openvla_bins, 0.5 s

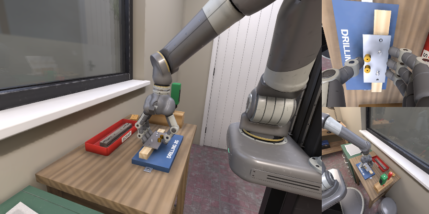R -17 116 636, -10 95 30, -94 -19 27, 50, tips 0 -37 175, 30 36 178, 0 36 178, -30 36 178. Camera 1200, 5 -95 -29

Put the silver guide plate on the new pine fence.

128 128 128 128 128 128 98 128 106 133 128 142 130 128 143 130 128 143 130
